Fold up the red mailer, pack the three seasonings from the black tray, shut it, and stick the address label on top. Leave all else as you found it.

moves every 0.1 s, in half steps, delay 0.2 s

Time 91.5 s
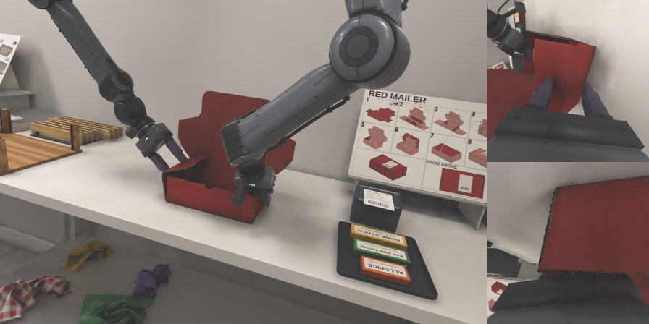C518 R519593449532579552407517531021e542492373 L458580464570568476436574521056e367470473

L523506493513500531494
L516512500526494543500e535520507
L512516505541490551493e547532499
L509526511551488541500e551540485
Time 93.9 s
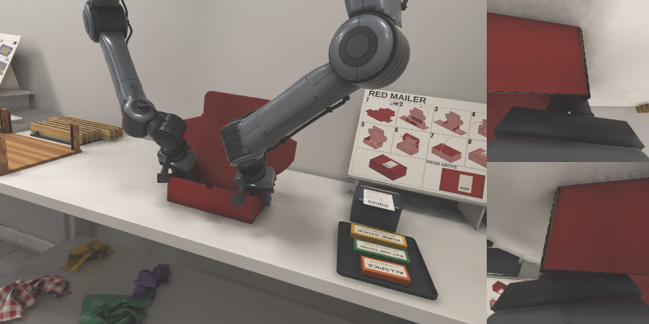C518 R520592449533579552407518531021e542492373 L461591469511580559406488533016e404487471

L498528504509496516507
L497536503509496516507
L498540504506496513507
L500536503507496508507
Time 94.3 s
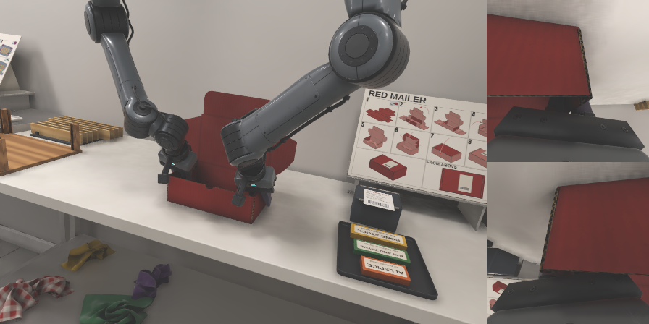C518 R520592449532579552407518531021e542492373 L461591469507580560407484533020e406488470

L501532504508498503507
L501524504
L502510506510498499500
L504498505509498498500
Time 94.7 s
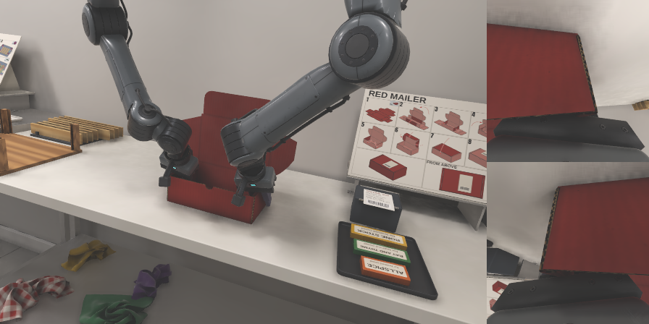C518 R520592449532579552407518531021e543492373 L461594469503581559407481532024e405489467

L504494505509500498500
L503498503507500499500
hold
hold
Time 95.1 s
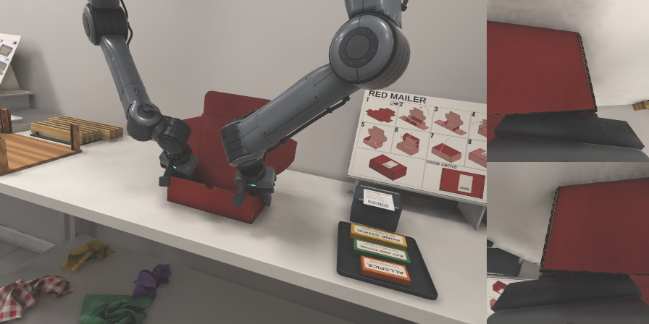C518 R520592449533579552407518532021e542493373 L461593469505580560407482531023e406489468

R497504500500500497513 L501502502504500502511
hold
hold
hold
hold
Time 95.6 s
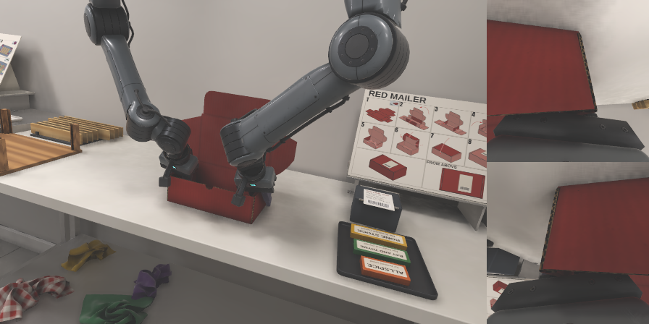C518 R520592449533579552407518532021e542492373 L461593469505580560407482531023e406489468

R498504501
R497500500500500500500 L500500500502500499500
R496484498495500504500 L500484497495500497500
R496460493489500512500 L499464493485500497500e466480534
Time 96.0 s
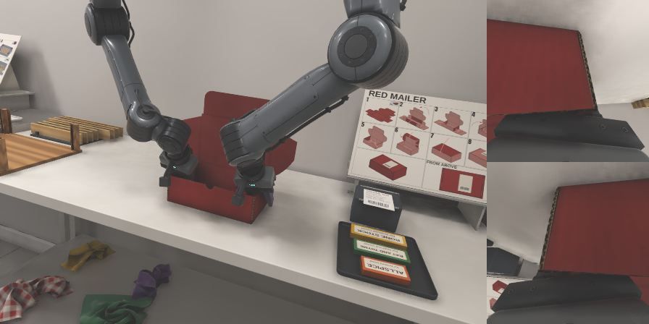C518 R520593449533579551407519531034e542492373 L461593469504579561407481531034e407489468

R494428487481498521500e568476465 L497434487473502497500
R493408480474500528534e577466461 L497410481464502494509
R510430468480510525500 L479422484465500496500
R533466459489524518500 L458446491470498499500
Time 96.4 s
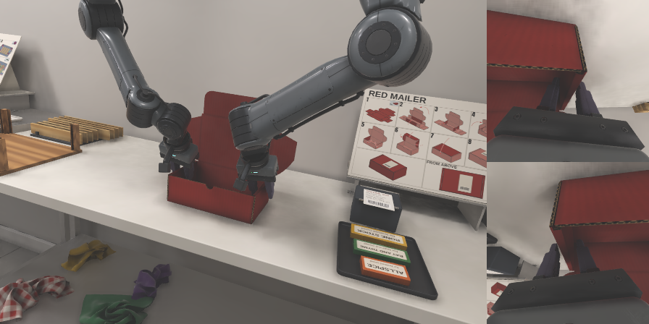C518 R519583447525586544405512529034e550490368 L461584467506586551407487534034e398484474

R543486452492532512500 L450460490473498502500
R546492455495532512500 L445464494476498502500
R549498456496532511500 L441470498477498504500
R550502454497534508500 L439476497477498504500e442480429
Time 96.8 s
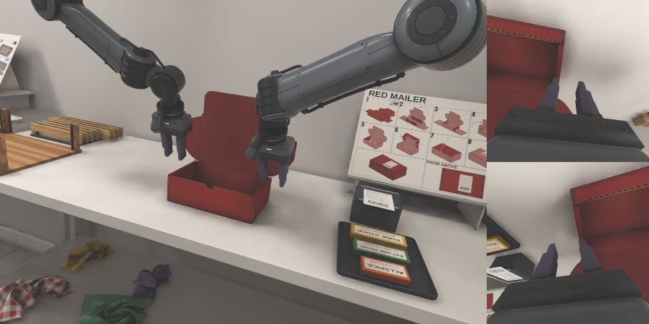C518 R524573439517594531410502543050e560482359 L453570464506596528406496535034e372476467

R552504453497536508500 L436476497477496504500e462488438
R562504444495544512500 L435474501477496507500e475496450
R578504431493552514500 L435476498477496507500e490498467
R584504423493558514500 L455484497484498506500e498500486
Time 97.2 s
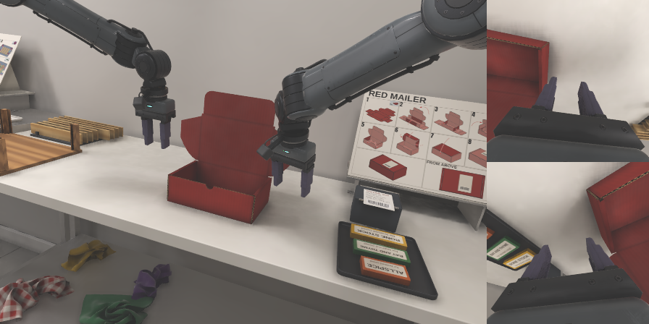C518 R535573429516596524424497565068e562475349 L440563463504599511406500533043e358472452

R584506423495560515500 Le503504497
R588506419493560516500 L500502500
R588504419492560515500
R586504419492562515500
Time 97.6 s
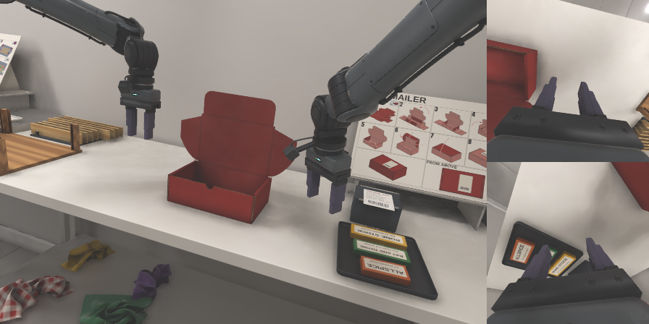C518 R553574412513598513459494591068e560464335 L430559463500600500405500532043e356471448

R584504420493562516500e472498489
R574504429493552514500
R559502446493542511500
R534502469497526508500
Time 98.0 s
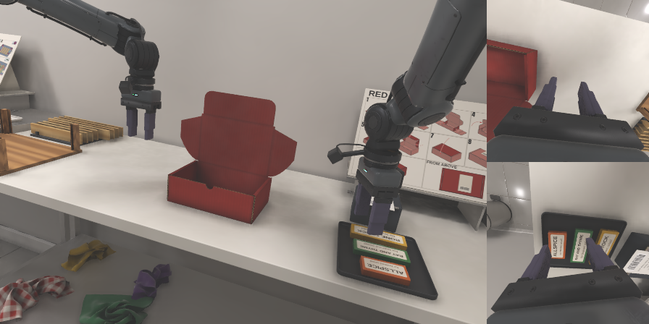C518 R572575394505600503505497600068e551461330 L430560463500600500405500532043e356471448

hold
hold
R500500503499500498500
R501500502
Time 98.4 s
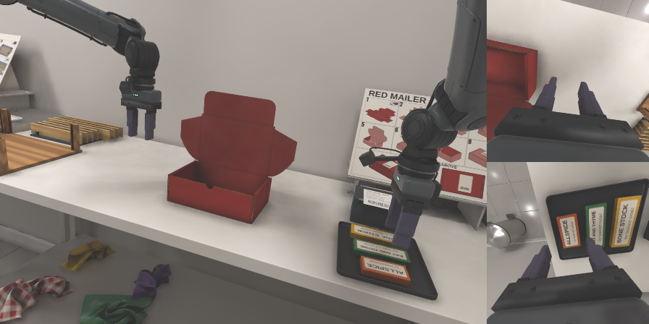C518 R580575386499600500526500597068e551462330 L430560463500600500405500532043e356471448

R500502500
R500516500
R500532503502500499500
R498552504
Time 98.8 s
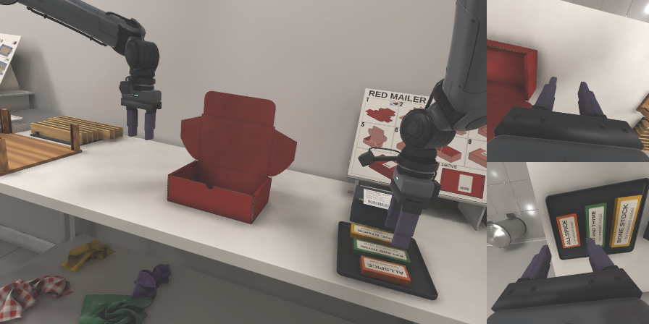C518 R580575386500600499526501597068e551462330 L430560463500600500405500532043e356471448

R500568503
R500568503
R500556503
R500538500e507516518
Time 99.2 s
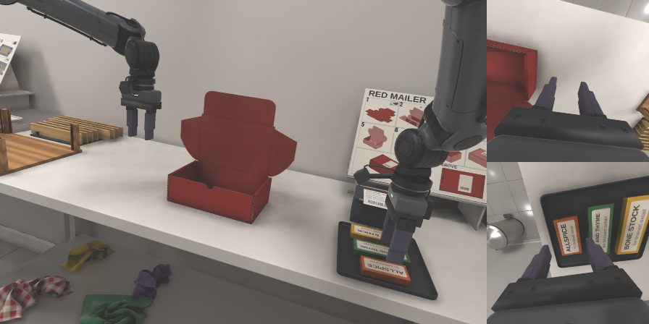C518 R580586387500600500526500597068e551467335 L430560463500600500405500532043e356471448

R502522499502500499460
R502510499502500499460
R497504500500500500460
hold
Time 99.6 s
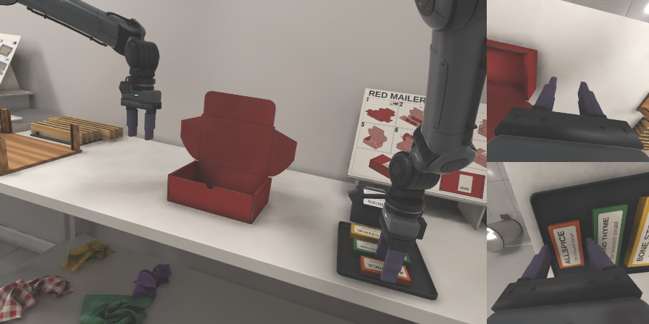C518 R581595387500600500526500597068e552472339 L430560463500600500405500532043e356472448

hold
R500502500500500500460
R500500500500500500490
R500484500500500500490
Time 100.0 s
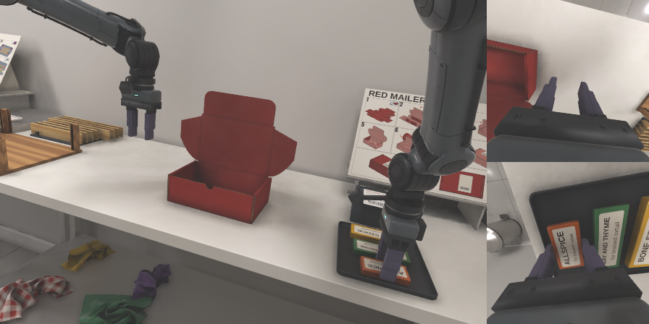C518 R580596387500600500526500597051e552472340 L430560463500600500405500532043e356472448

R500460500500500500490
R498426501
R494398505500496500500e499450456
R471404528500480500500e508458467
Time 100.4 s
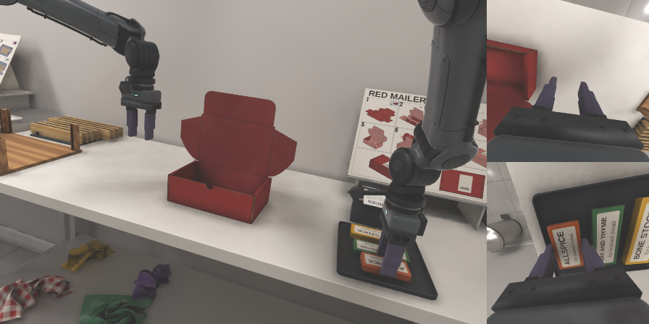C518 R580592387501600500526500597051e551470337 L430560463500600500405500532043e356472448

R446428557500462500500e515478487
R425462578498450501500
R415486586498444501500
R412498591500440500500
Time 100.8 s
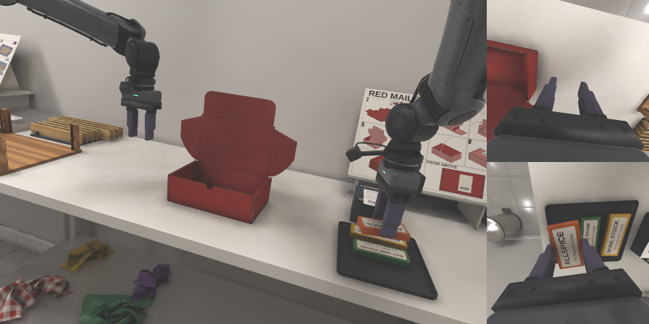C518 R574572394501600500511499599051e552462330 L430560463500600500405500532043e356472448

R412500591501440502500
R414500590501440502500e525548563
R414500590500440500500e521552571
R411500587500444500500e508554577
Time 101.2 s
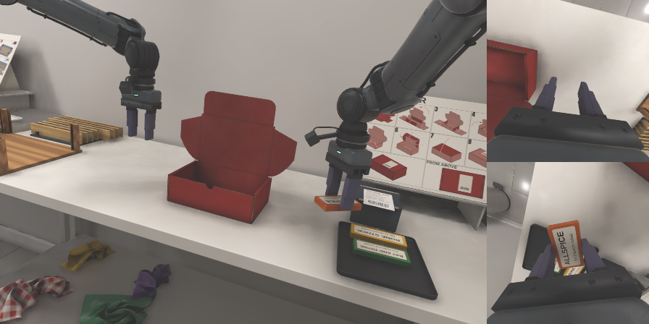C518 R555570413500600500467500594051e557469339 L430560463500600500405500532043e356471448

R404500582500448500500e495554580
R398500572500456500500e488548579
R395500561498464501500e483544578
R388500554500470503500e477538578
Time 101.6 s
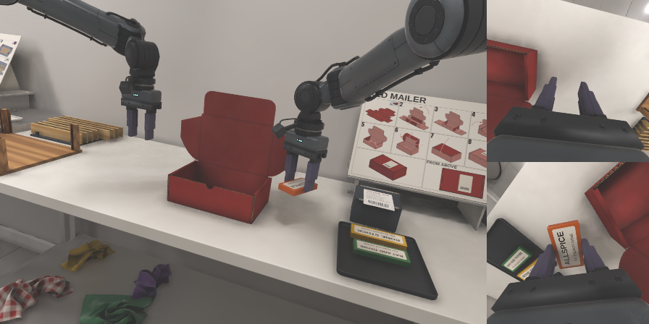C518 R535571432501600500430500571051e560481356 L430560463500600500405500532043e356472448

R385502551501474502500e471536577
R384502546500476500500e463534579
R386500548500476500500e453528583
R384502549501478502500e447522585
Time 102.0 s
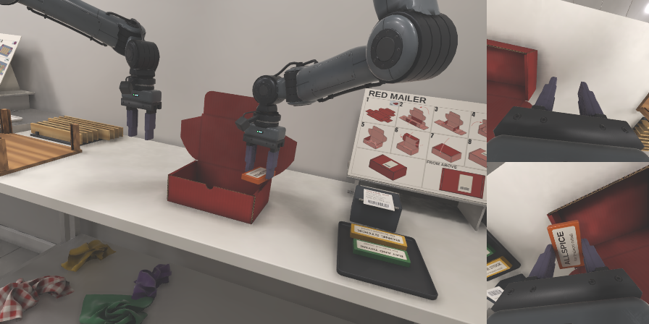C518 R511571445500600500414500552051e555490374 L430560463500600500405500532043e356471448

R386504548501480502500e439518586
R402508542500486500500e442512576
R423512537e448504563
R457510521e469500537
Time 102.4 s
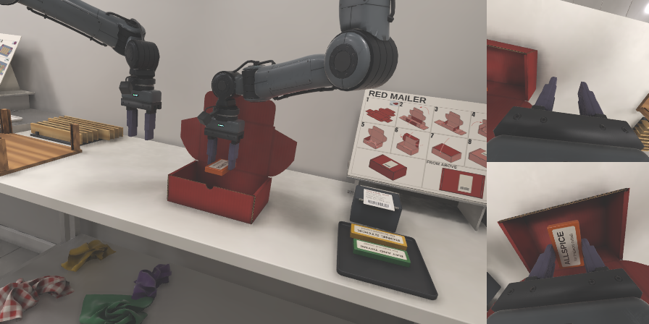C518 R485572456501600501407500536051e544495393 L430560463500600500405500532043e356471448

R485504507
hold
hold
hold
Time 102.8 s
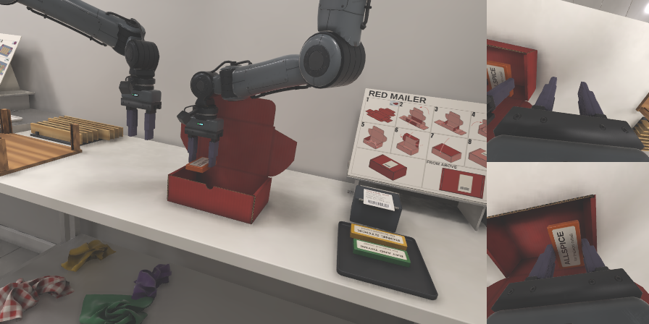C518 R474574461501600500406501534051e536496402 L430560463500600500405500532043e356471448

hold
R501500502
R500500503
R500500503
hold
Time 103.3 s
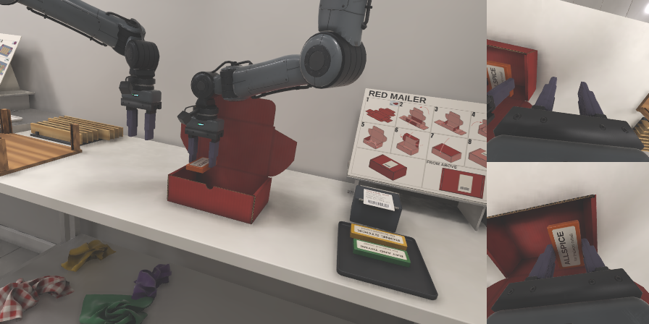C518 R474574461501600500406501534051e537496402 L430560463500600500405500532043e356471448

hold
R501518502
R501538504
R502560506
R501574504
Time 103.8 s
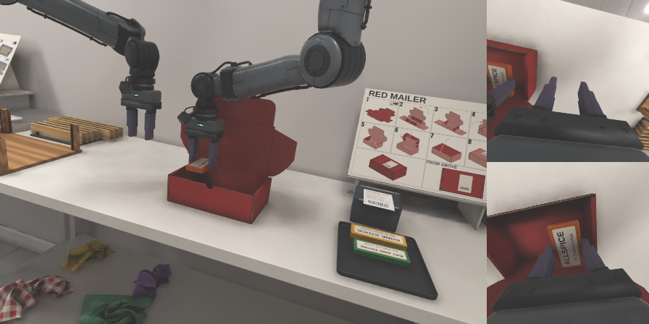C518 R474575461501600500406501534051e537496403 L430560463500600500405500532043e356471448

R501568507
R501552507
R502538506
R503528503500500500510
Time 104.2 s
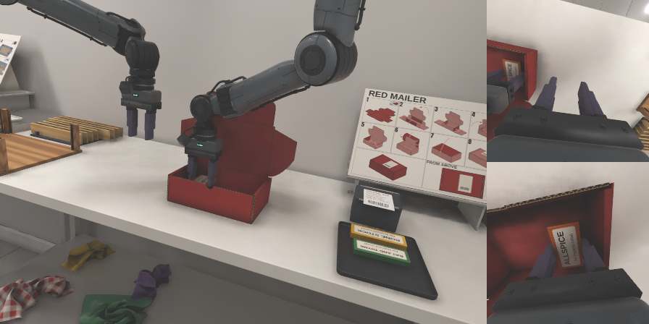C518 R475590463501600500406501534051e535495410 L430560463500600500405500532043e356471448

R501516502500500500508
hold
hold
R500496500
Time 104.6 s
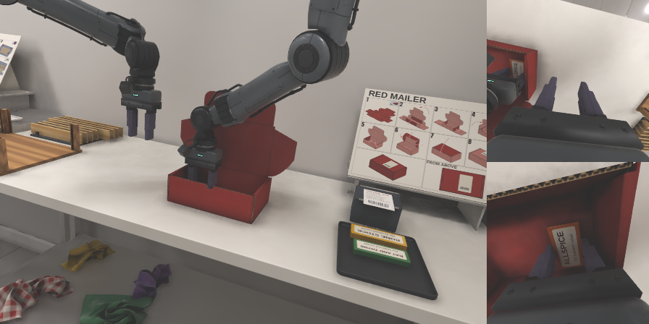C518 R475596464501600500406500534053e532494413 L430560463500600500405500532043e356471448

R499478498
R499456496
R498424494
R504400489500502500500e523506454
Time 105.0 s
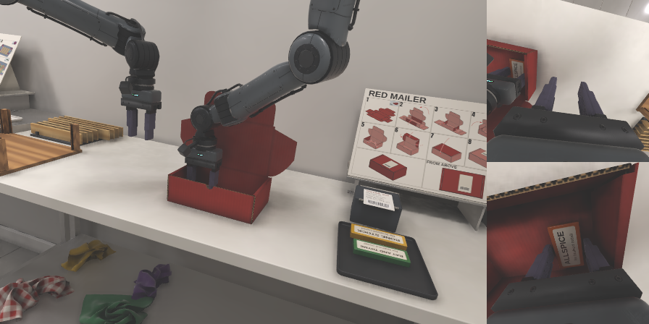C518 R475594463501600500406501534059e533494412 L430560463500600500405500532043e356471448

R529406478500512500500e529504436
R559428465500522500500e533502416
R586462453499532498500e545494408
R602492447499540498500e554486409
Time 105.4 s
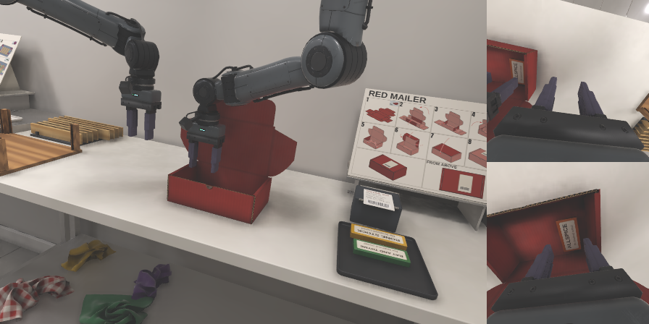C518 R477575461500600501407500538059e539496401 L430560463500600500405500532043e356471448

R608506444500544500500e555478411
R609508443500544500500e551472412
R608506444500542500500
R606506446500542500500
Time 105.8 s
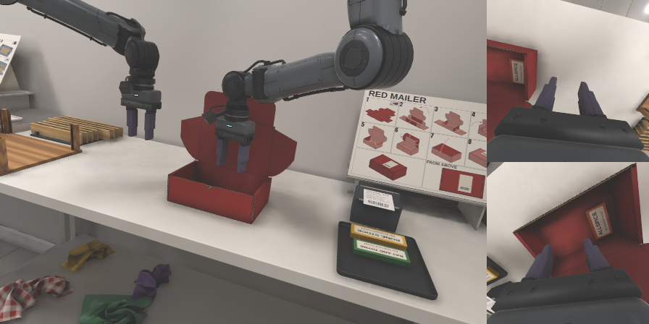C518 R498571450500600500422500562059e549493381 L430560463500600500405500532043e356471448

R606506446500542500500
R606506446500542500500e506462424
R608504444500542497500e497464432
R609504446500542497500e484468438
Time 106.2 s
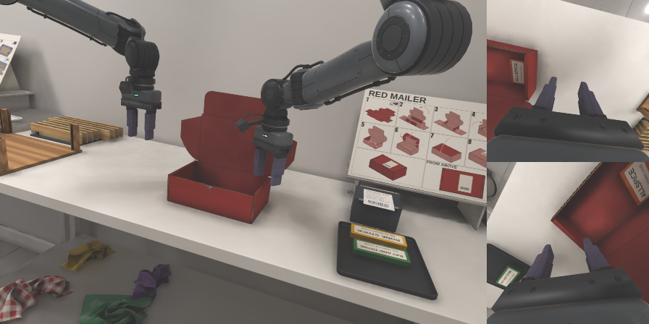C518 R522572437500600500446500584059e554485361 L430560463500600500405500532043e356471448

R606506446500542500500e474474448
R606506446500542500500e475480461
R606506446500542500500e475486471
R606506446500542500500e479490481
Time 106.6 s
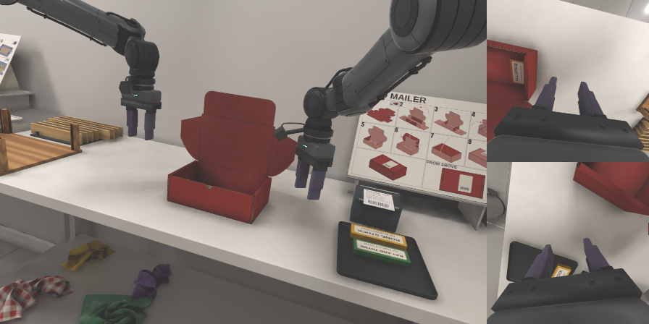C518 R545573425500600500476500597059e551478347 L430560463500600500405500532043e356471448

R606504446499542498500e488494492
R605504447499542498500e496500498
R590504454500536500500
R569504464500526500500
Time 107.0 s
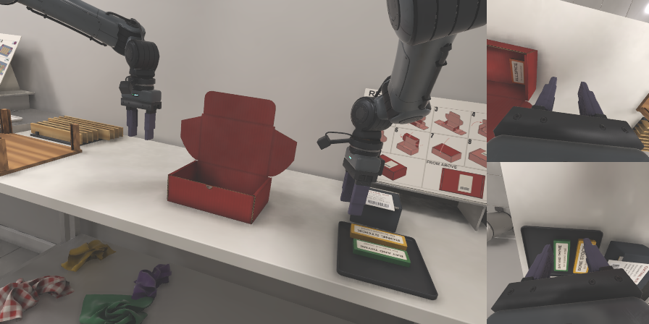C518 R569574413500600500508500600059e546476343 L430560463500600500405500532043e356471448

R538502480499514498500
hold
hold
R498500501500500500500
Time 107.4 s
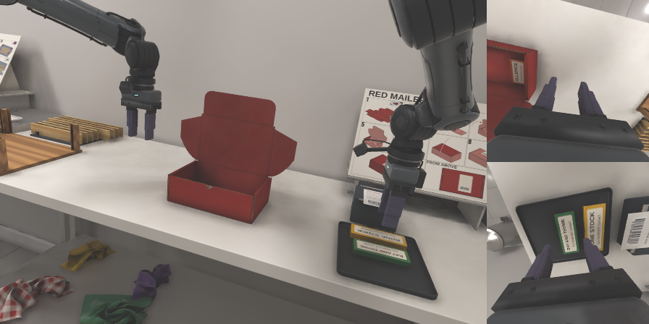C518 R584575405500600500529500596059e547476343 L430560463500600500405500532043e356471448

hold
R500504500500500500503
R502518499
R503536497
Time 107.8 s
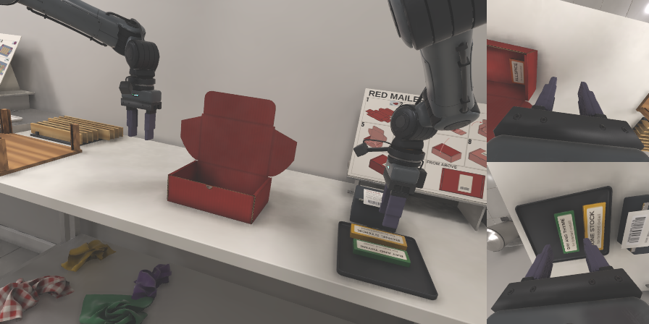C518 R584575405500600500529500596059e547476343 L430560463500600500405500532043e356471448

R503556497
R503568497
R502562499
R500550500
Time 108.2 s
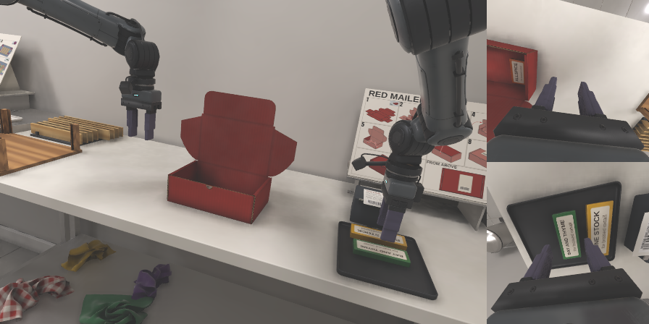C518 R585585404500600500529500596062e548478346 L430560463500600500405500532043e356471448

R500536500
R500522500500500500460
R500508500500500500460
R500502500500500500460
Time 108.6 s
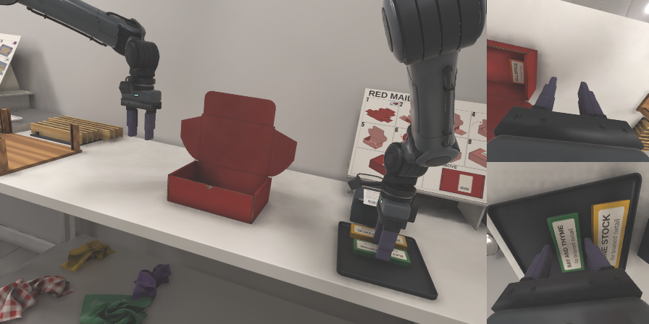C518 R585595404500600500529500596062e549481350 L430560463500600500405500532043e356471448

hold
R501500502500500500460
R501498502500500500490
R500496500500500500490e505496496
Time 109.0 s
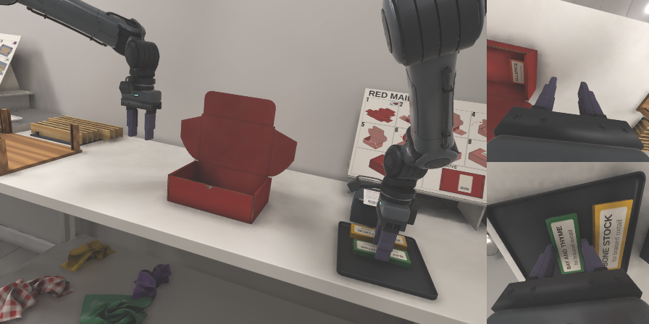C518 R585596404500600500529500596049e550481351 L430560463500600500405500532043e356471448

R499480498500500500490e502490487
R500456500500500500490e495486478
R498422501e488480468
R490400506501494502500e486478465
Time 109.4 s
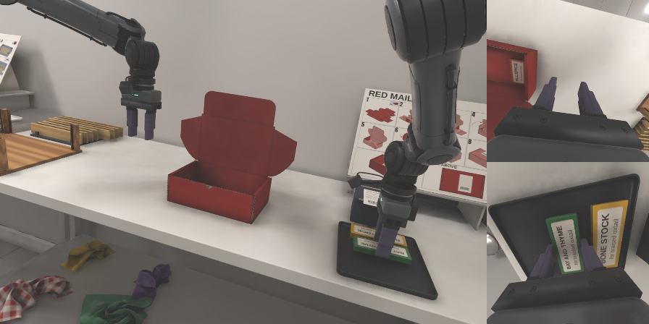C518 R585593404500600500529500596048e550480350 L430560463500600500405500532043e356471448

R464410520501476502500e489482472
R435432538498458501500e497488484
R414464550498448501500e507496496
R406488557500442500500e518502506
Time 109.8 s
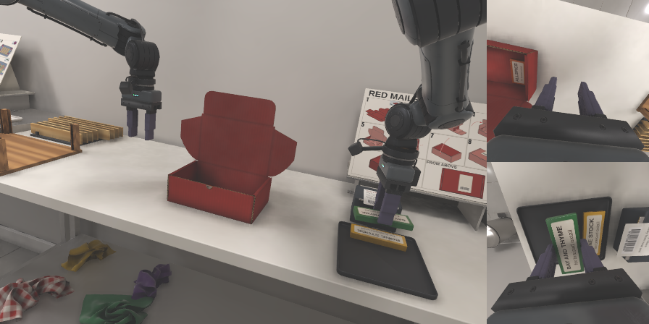C518 R580573408500600501517499599048e547476343 L430560463500600500405500532043e356471448

R403498556500440500500e524506516
R403500556500440500500e529510525
R405500558501440502500e531516536
R405500558501440502500e529522546
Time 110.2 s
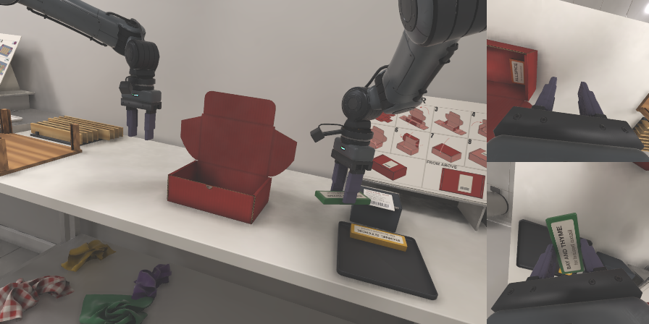C518 R559570420500600500473500596048e551476344 L430560463500600500405500532043e356472448

R402500558500442500500e524528556
R396500557500444500500e515532564
R394500554501450502500e503534568
R391500551500456503500e492536573
